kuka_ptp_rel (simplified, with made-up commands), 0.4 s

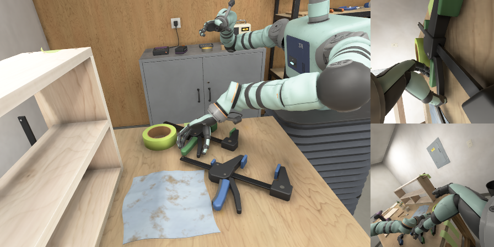R joints 55 63 -16 136 -121 50 -87, 415 -48 300, -13 97 -19, 99 14 1, 81, tips 13 -10 103, 18 89 104, 3 90 105. L joints 77 78 -82 123 46 -78 63, 544 301 16, 34 57 -75, -86 51 0, 63, tips 12 -3 104, 16 -79 105, 4 -78 105. Torso joints 202. Camera 550 881 422, 2 -88 -48, -100 3 -8

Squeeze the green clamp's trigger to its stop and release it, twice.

L: PTP_REL {A1 -0.20, A2 0.27, A3 -0.01, A4 0.27, A5 -0.23, A6 0.08, A7 0.09}
L: GRIP(60.2)
L: SET_thumb({thumb_x 0.2, thumb_y -9.4, thumb_z 1.3})
L: SET_index({index_x 0.7, index_y 9.9, index_z 1.1})
L: SET_middle({middle_x -0.2, middle_y 8.4, middle_z 1.1})
